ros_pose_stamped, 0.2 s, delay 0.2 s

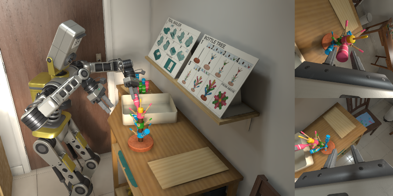R 391 -251 374, 61 0 -79, -1 -100 0, 43. L 474 31 290, 33 -55 -77, -32 -83 46, 43. Base. Camera 706 -1365 1047, -10 88 -47, 99 12 1
right_pose: {position: {x: 0.3906, y: -0.2506, z: 0.3741}, orientation: {x: -0.947, y: 0.003, z: -0.321, w: 0.000}}
right_gripper: {position: 0.0434}
left_pose: {position: {x: 0.4738, y: 0.0307, z: 0.2898}, orientation: {x: 0.933, y: -0.114, z: 0.208, w: 0.270}}
left_gripper: {position: 0.0427}
base: {forward: 0.0000, left: 0.0000, turn_left: 0.000}

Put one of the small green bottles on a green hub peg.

right_pose: {position: {x: 0.3908, y: -0.2503, z: 0.3738}, orientation: {x: -0.947, y: 0.003, z: -0.321, w: 0.000}}
left_pose: {position: {x: 0.4718, y: 0.0342, z: 0.2944}, orientation: {x: 0.933, y: -0.113, z: 0.209, w: 0.270}}
left_gripper: {position: 0.0476}
base: {forward: 0.0000, left: 0.0000, turn_left: -0.001}
